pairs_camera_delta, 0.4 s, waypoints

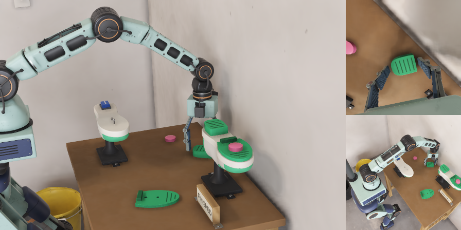R 106 110 1993, 4 93 37, 96 6 -27, 93. Camera 876, -5 -93 -37

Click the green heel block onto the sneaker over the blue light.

position x=+0 y=+0 z=+0 rotation rx=+0.0 ry=+0.0 rz=-0.1 grip=-32
